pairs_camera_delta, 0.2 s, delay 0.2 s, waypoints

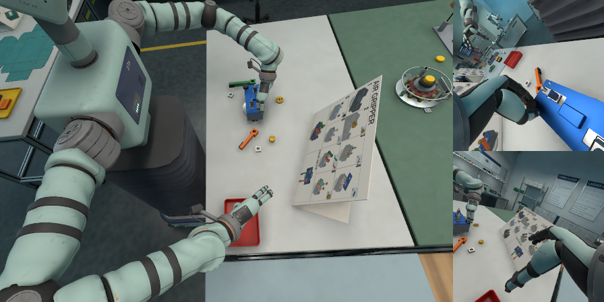R 68 130 635, 22 -7 97, 83 -52 -23, 81, tips 13 -10 103, 18 89 104, 3 90 105. L 141 -180 937, 12 45 88, 25 -88 41, 17, tips 13 -25 104, 15 -55 104, 3 -53 104. Base. Camera 1714, -12 -45 -88

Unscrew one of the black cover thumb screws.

R: position x=+0 y=+0 z=+0 | L: position x=+0 y=+0 z=-1 rotation rx=-0.6 ry=-2.3 rz=-4.4 grip=-14 thumb thumb_x=+0 thumb_y=-16 thumb_z=-6 index index_x=+2 index_y=+12 index_z=-4 middle middle_x=+0 middle_y=+4 middle_z=-1 | base forward=+0 left=-1 turn_left=+0.0
